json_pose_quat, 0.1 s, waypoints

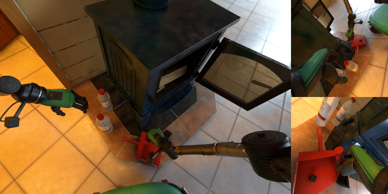R 441 -144 184, 3 -8 -100, 90 43 0, 0, tips 15 40 122, 17 49 123, 6 45 62, -10 43 56, -22 42 51. L 543 208 456, 0 0 -100, -9 100 0, 70, tips 15 -4 124, 21 -89 125, 4 -89 125, -12 -90 122, -26 -88 109. Camera 296 -15 978, 48 -14 -87, -15 -99 8
{"right": {"position": [0.441, -0.144, 0.184], "rotation": [0.034, 0.532, 0.846, -0.024], "gripper": 0.000, "thumb": [0.015, 0.040, 0.122], "index": [0.017, 0.049, 0.123], "middle": [0.006, 0.045, 0.062], "ring": [-0.010, 0.043, 0.056], "little": [-0.022, 0.042, 0.051]}, "left": {"position": [0.543, 0.208, 0.456], "rotation": [0.002, 0.043, -0.999, 0.002], "gripper": 0.070, "thumb": [0.015, -0.004, 0.124], "index": [0.021, -0.089, 0.125], "middle": [0.004, -0.089, 0.125], "ring": [-0.012, -0.090, 0.122], "little": [-0.026, -0.088, 0.109]}}

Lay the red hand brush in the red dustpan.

{"right": {"position": [0.419, -0.137, 0.186], "rotation": [0.034, 0.502, 0.864, -0.021], "thumb": [0.020, 0.069, 0.106], "index": [0.024, 0.023, 0.105], "middle": [0.006, 0.045, 0.063]}, "left": {"position": [0.543, 0.208, 0.457], "ring": [-0.012, -0.089, 0.121], "little": [-0.028, -0.091, 0.109]}}
